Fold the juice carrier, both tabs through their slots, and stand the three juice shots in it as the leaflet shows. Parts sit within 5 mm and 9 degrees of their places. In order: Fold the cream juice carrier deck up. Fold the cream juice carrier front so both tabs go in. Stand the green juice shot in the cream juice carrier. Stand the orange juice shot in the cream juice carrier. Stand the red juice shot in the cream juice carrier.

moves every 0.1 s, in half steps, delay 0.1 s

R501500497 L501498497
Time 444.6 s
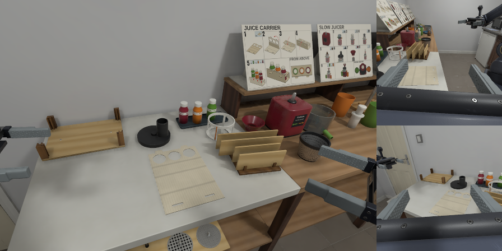C534 R560569320422507562563504578110e565518235 L428577332597507522522502402110e395531257

B500497503
B502488512
B504477523
B506466534
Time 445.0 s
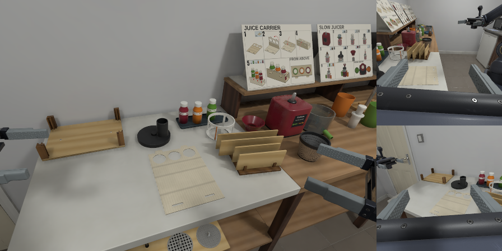C534 R561568321421507560561504579110e567518236 L429577331597507524524502403110e396531256

R505500501 B507455544
B509447552
B511441559
B512439562
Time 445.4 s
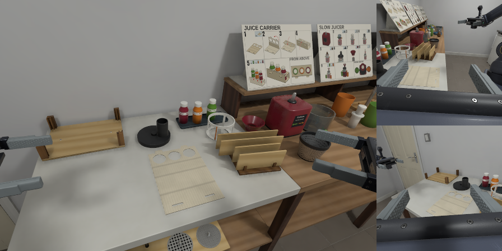C534 R569569334413507549549504587110e584518249 L437576326592507537537502407110e413531247

B513435566
B512436564
L500500500 B512438562
B511442559
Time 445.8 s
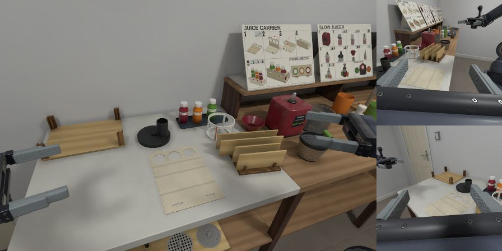C534 R575569354405507531532504595110e606518273 L447576320584507554554502416110e438531239

B509449552
B507457543
B505468532
B503479521
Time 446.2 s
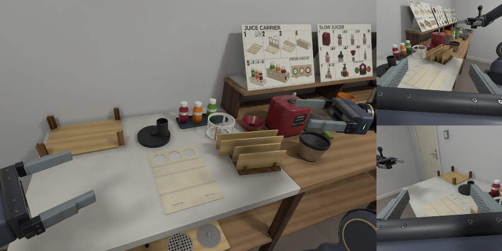C534 R578569370402507517517504598110e621518296 L456576317575507566566502425110e460531235

B502490510
hold
hold
hold
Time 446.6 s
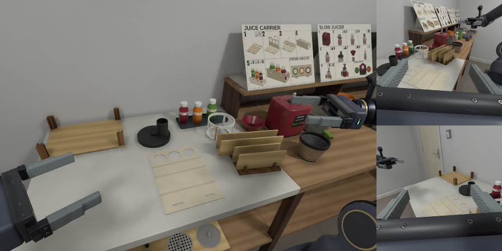C534 R577569372401507514515504599110e624518302 L457577317573507568568502427110e466531235

hold
R490504503505494497460 L503502501494498494460
R475510508511486491460 L503504501490496487460
R463518512515480486460 L504508502486494480460
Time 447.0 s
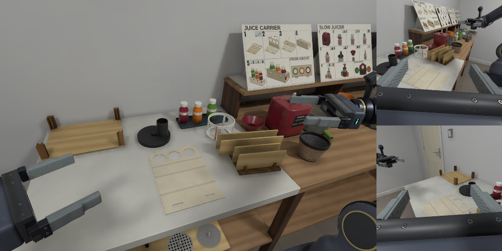C534 R575569373401509512512501599110e624518303 L457577317572507569569498428110e466531235

R457522514519476484500 L505510501482492478500
R454522513520474483460 L505510501480492477460
R455522515520474483460 L505508501479492475460
R454522516520474483460 L504510502479492475470
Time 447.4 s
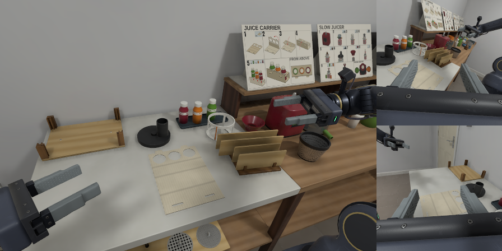C534 R566574376402520495492487599070e624519312 L458579318569505572571476433069e466530235

R454522516523474484462 L504510502478490478500
R454522516523474484500 L503510501478490478500
R456522516520474483500 L504508500476490479500
R455522517520474483500 L503510501476490479500
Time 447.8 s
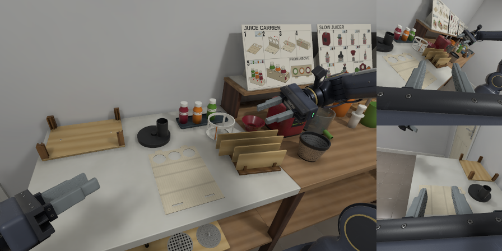C534 R555579380408534480471474592036e622520323 L458582318565505576569453444046e468529235

R457522518520476483500 L504510502477490481500
R456522516521476485500 L503508501475490482500
R455524517523474484500 L504508500474488480500
R456524519523474484500 L504510500474488480500
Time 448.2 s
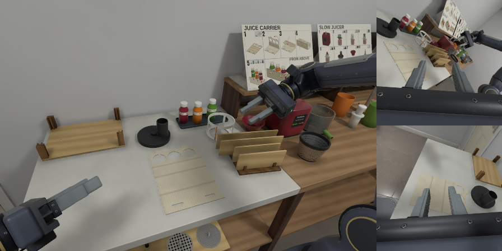C534 R545584384418549470450465579032e618522334 L459584319560511579564435460046e471527236

R456522519520474483500 L503510501475488482500
R455524522522474482500 L503510501475488482500
R455524522523474484500 L503508501474488483500
R455524522523476484500 L502508499474488483500
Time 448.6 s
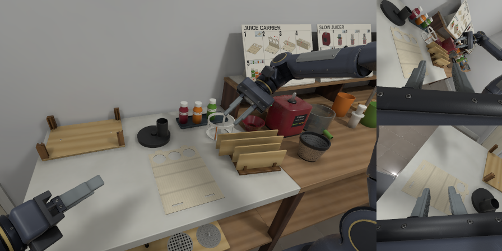C534 R534590390434566463429461559032e608526346 L459587319554519582556419482046e476524236

R455522522521476485500 L502508499477488484500
R453522523523474484500 L502510499477486484500
R453524523523474484500 L503510501475486485500
R453524523523474484500 L504508500474486483500
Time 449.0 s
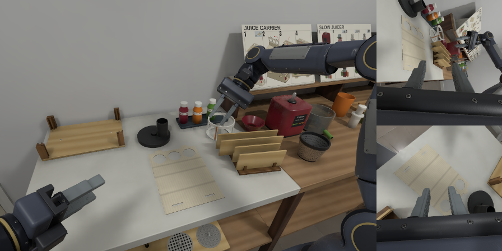C534 R525595394448577464417462540032e599529352 L459589320549527583547412500046e479523236

R452524526523476484500 L503508498474486483500
R454522525523476484500 L502508499475486485500
R454522525523476484500 L502508499477486484500
R452524526523474484500 L503508498475486482500
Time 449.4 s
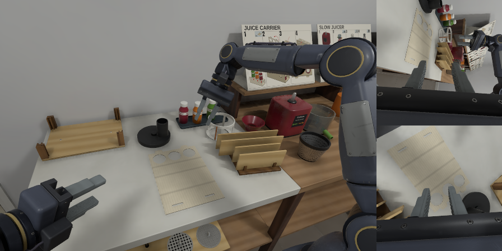C534 R515600400464588469407468517032e586534357 L459591320544537582535409522046e484521236

R453526527523474484500 L503510498475486485500
R460532526524476486500 L503508498476488486500
R465540523524476486500 L503506498480490486500
R473552518523476484500 L503504498485492490500
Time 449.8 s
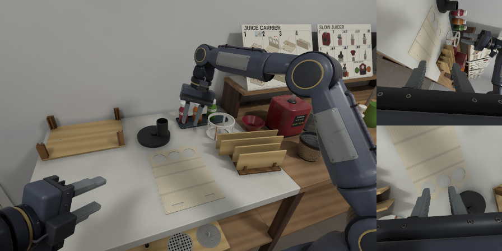C534 R505607406480596480402479494032e571541360 L460593320541546578521411542046e487520236

R481564516523476484500 L503502498489494493500
R490572511521476485500 L503500501494496497500
R497576506520478486500 L502500499
R502564503516482488500
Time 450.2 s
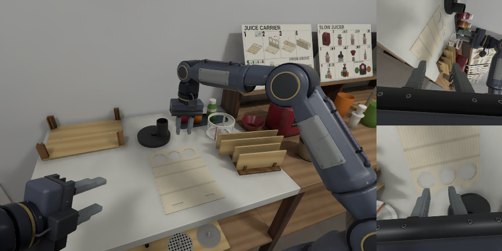C534 R501621409495600493404493474032e561547360 L460593320540550577515414548046e488519236

R505544501511488491500
R504522500505494497500
hold
hold
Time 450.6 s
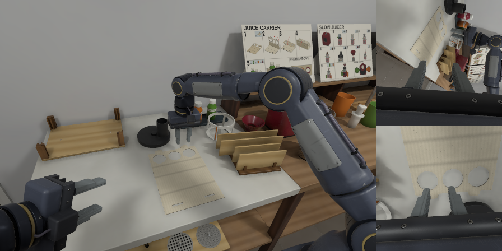C534 R501630410500600500406500466032e557549359 L460594319540550577515414548046e488519236

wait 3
L504498500
R503496498 L506496499
hold
hold
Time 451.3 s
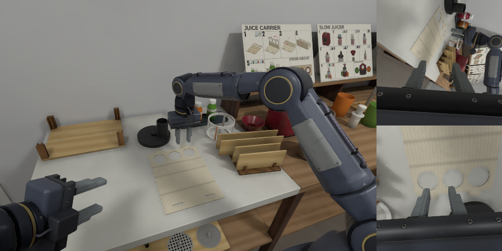C534 R502630410500600499406500467032e558549359 L460593319540550577515414548046e489519236

hold
R500524500
R498550501502500499500
R497562499 L502500499
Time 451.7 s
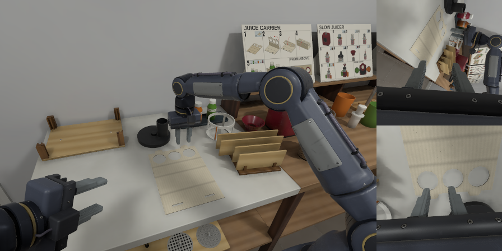C534 R501631410500600500406500467032e557549360 L460593319540550577515414548046e489519236

R499560498
R502550499
R502534499501500502500
R502518499
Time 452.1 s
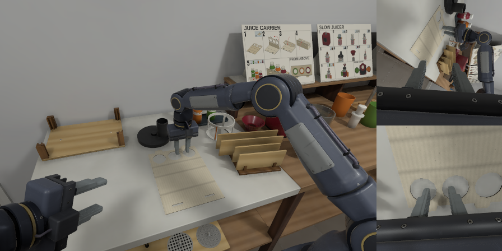C534 R501644410501600500406501467032e554554362 L460593319540550577515414548046e489519236

hold
hold
R503504501500500500468
hold
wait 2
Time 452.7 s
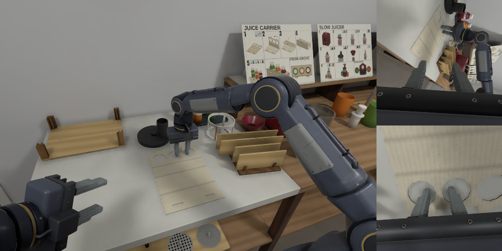C534 R501646410500600500406500467032e554555362 L460593319540550577515414548046e489519236

hold
hold
hold
hold
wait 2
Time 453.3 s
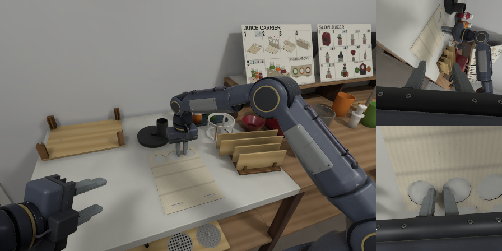C534 R500646410500600501406500467014e554555362 L460593319540550577515414548046e489519236

R506498499
R506474499
R504444500500498500500
R502418499
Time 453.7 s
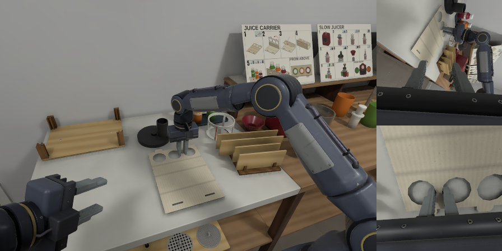C534 R501641410500600500406500466014e555553361 L460593319540550577515414548046e489519236

R502410499500498500500
R502404499500498500500 L505500504502500499500
R502406499 L507502512
R501404497500498500500 L511502519502500499500
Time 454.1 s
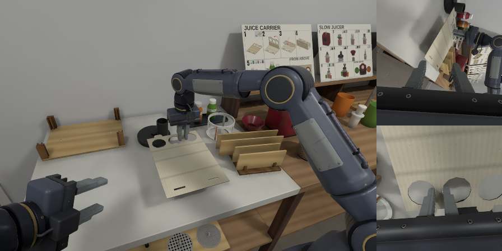C534 R501624410500600501406500465014e558548358 L461594320541549577515413548046e489519236

R500410493499494498500 L513502522503500498500
R493420476499484498500 L515504526504500500500
R484436456496474498500 L516506528504500500500
R478456443496466498500 L517506529505498497500
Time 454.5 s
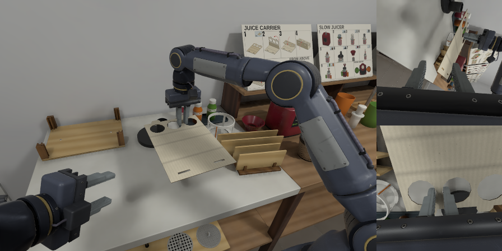C534 R499606406501600500410501457014e558544355 L463595326541547578514412546046e486520236

R477478437496462498500 L516506532505498497500
R476488435496460498500 L516506532
R477488433496460498500 L516506528504500500500
R478488434498462497500 L514504524506500499500
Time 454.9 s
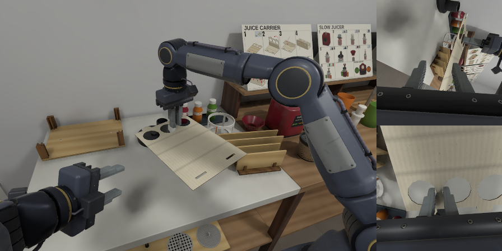C534 R493600391503600498428501431014e557540349 L467597333541544580512410543046e480522238

R475490434498462497500 L512502521
R475490438496464498500 L511502519502498499500
R480492442496466498500 L511502515502498499500
R484492454496472498500 L509502511502500499500
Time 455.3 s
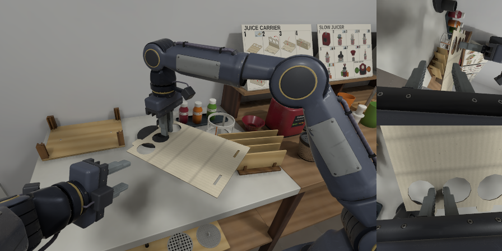C534 R488598380506600497446501416014e555539346 L468597337541542581511409541046e478523239

R489494465497480499500 L508500509502500499500
R495496484500490500500 L506500506
R501498495500496500500
hold
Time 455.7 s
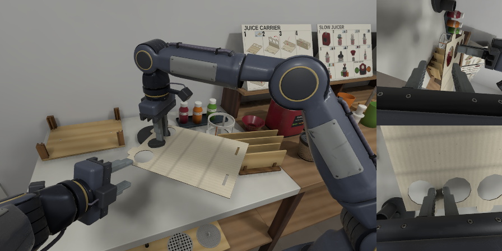C534 R485598374507600497458501409014e553539343 L469598339542541581510409540046e476524239

L502498499
L503498501502500499500
L507498508510500497500e477512497
L510498517519498493500
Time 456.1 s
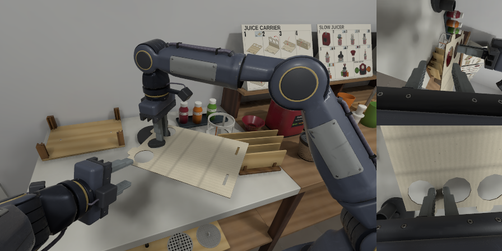C534 R485598374507600497458500409014e553539343 L469598339542539582510408539046e476524239

L512498525528496488500
L519498533533498485500
L519500533535498484500
L518498531531498486500
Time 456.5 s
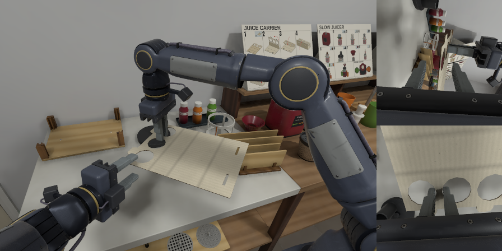C534 R485598374507600497458500409014e553539343 L472598345543517588500402519046e465530240

L514498524523496489500
L512498516517498493500
L507498508
L505498504
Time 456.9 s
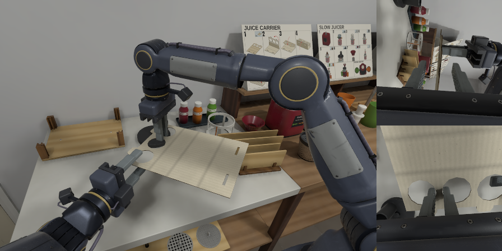C534 R485598374507600497458500409014e553539343 L474598350543500591493400503046e453540243

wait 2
L502498499500500500460
L502498499500500500460
L502498499500500500460
hold
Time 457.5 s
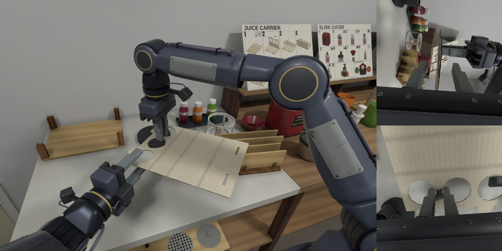C534 R485598374507600497458500409014e553539343 L475598350542500591493400503046e452541243

L503498498500500500468
hold
hold
hold
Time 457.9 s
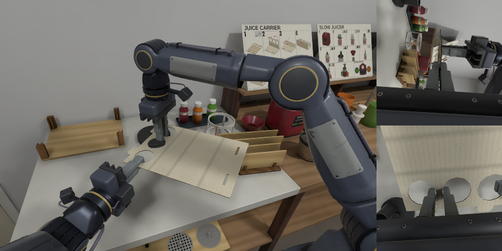C534 R485598374507600497458500409014e553539343 L475598350542500591492400503002e452541243

R504498500500500500526
hold
hold
hold
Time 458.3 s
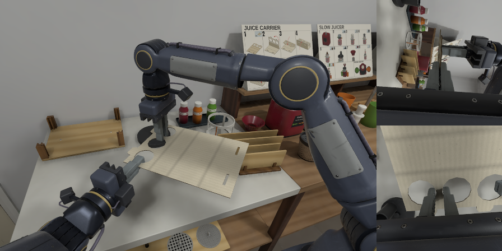C534 R486598374507600497458500409021e553539343 L475598350542500591492400503001e452541243

hold
hold
R503496498499502503500
R509480495495506507500
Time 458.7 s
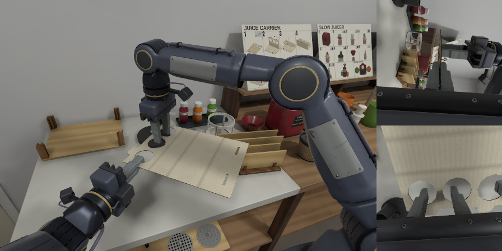C534 R486598374507600497458500409040e553539343 L475598350542500591493400503001e452541243

R517464493489510513500
R531458486482514517500
R546460480478518522500
R557472474477520525500
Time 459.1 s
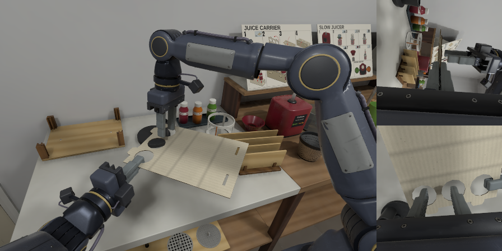C534 R490591372496599487451487414040e561534344 L475598350543500590493400503001e452541243

R562482468476520526500
R567488468476518526500
R570490468476518526500
R571492467476520523500
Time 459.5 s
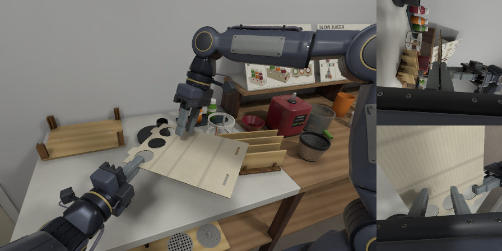C534 R503587365474593473444463426040e583525344 L475598350543500590493400503001e452541243

R569492467476520523500
R569492467477518525500
R570492466477518525500
R569492467476520523500
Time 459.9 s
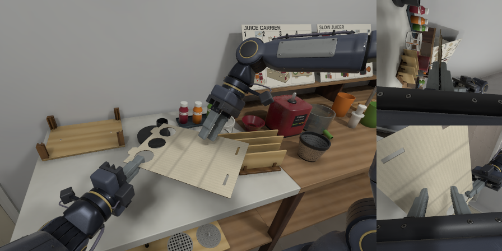C534 R518586358453580463443441443040e605521337 L475598350543500590493400503001e452541243

R567494468476520523500
R567496468475518524500
R563500470476518526500
R555508475477518525500
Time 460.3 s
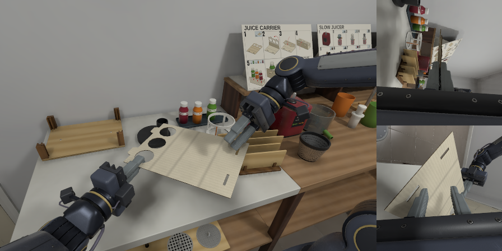C534 R532585351434563458449422463040e620519325 L475598350543500590493400503001e452541243

R545516478478518522500
R537524481478518522500
R530528485480516521500
R522524490484512516500
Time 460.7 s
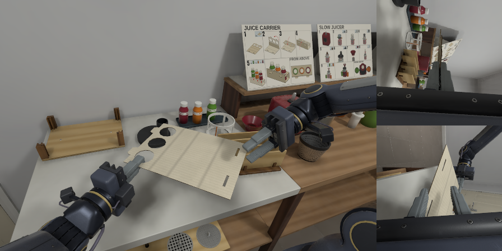C534 R541589347419543460460410483040e625519317 L475598350543500591493400503001e452541243

R514520492488508512500
R507510496494504506500
hold
R501500497
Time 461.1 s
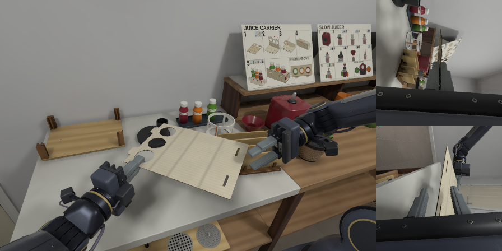C534 R543593346414534462466406492040e624519319 L475598350542500591493400503001e452541243

hold
hold
hold
R494500494498500508500
R485502490495502519500
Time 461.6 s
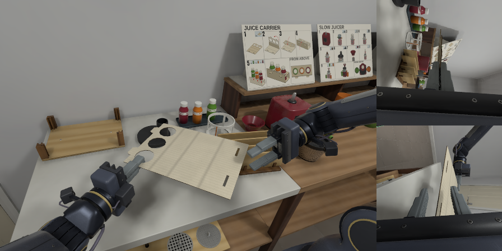C534 R543593346414534462466406492040e624519319 L475598350542500591493400503001e452541243

R477504488491502528500
R471506487489502532500
R474506487490502531500
R480504489492500526500
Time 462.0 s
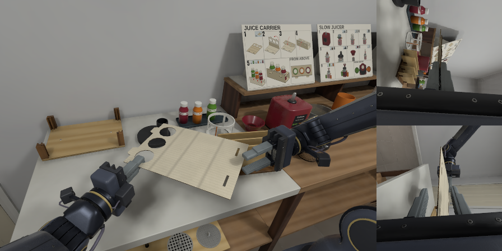C534 R537594343409513461486401499040e617522334 L475598350542500591493400503001e452541243

R488500491495500515500 L502498499
hold
hold
R502500499500500500460
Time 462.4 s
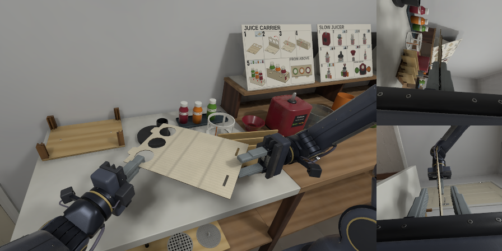C534 R535594342408503461496400502040e615523339 L475598350542500591493400503001e452541243

hold
hold
hold
hold
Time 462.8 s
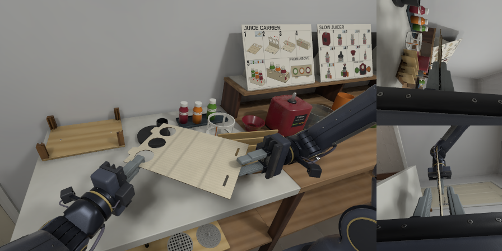C534 R535594342408503461496400502020e614523339 L475598350542500591493400503001e452541243

hold
R501498497 L502498499502500503500
R499492498495500491500 L501488502507500517500
R498486501491502484500 L500478504513502530500
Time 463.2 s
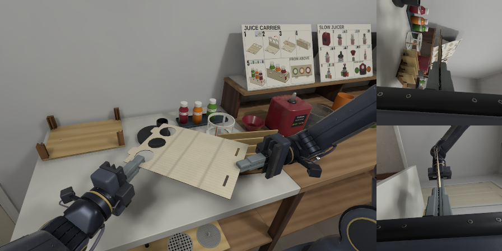C534 R535594342408503461496400502001e615523339 L475598350543500591493400503001e452541243

R496482500489502481500 L501472506514502536500
R495484503488502479500 L501472506515502538500
R495484503488502479500 L504474507515504538500
R495484503489502481500 L506474506517504537500
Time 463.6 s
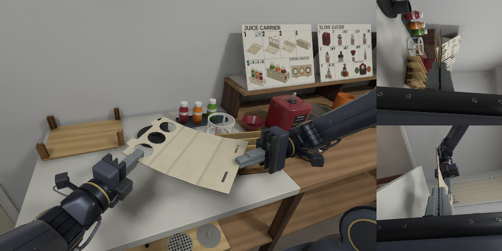C534 R534591343408513462483402510001e618521330 L474593352544501590518402493001e455538243

R494484501489502481500 L505474504517504537500
R492484502489502481500 L506476503516504535500
R493484504487502482500 L509476504517504537500
R493486504487502482500 L511478503517504537500
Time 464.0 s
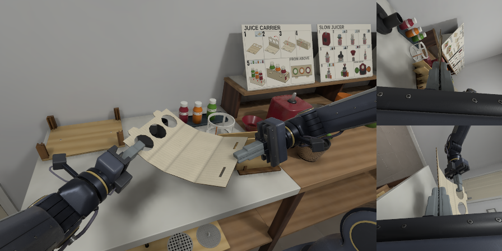C534 R532588344410522462469407519001e621520324 L475588353546503589543412481001e459535243

R491486505486502480500 L511478503517504537500
R490484503486502480500 L510478501517504537500
R493484504486502480500 L510480501517504537500
R493486504487500482500 L511482503517504537500
